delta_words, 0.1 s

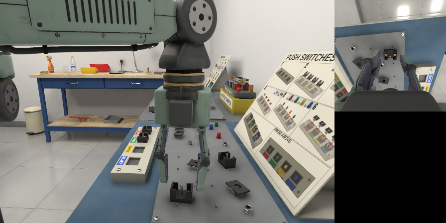R 25 195 333, 0 100 0, -99 0 16, 50. Base. Camera 246, 0 25 97, 100 0 0

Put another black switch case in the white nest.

R left 1 down 9 B500500500
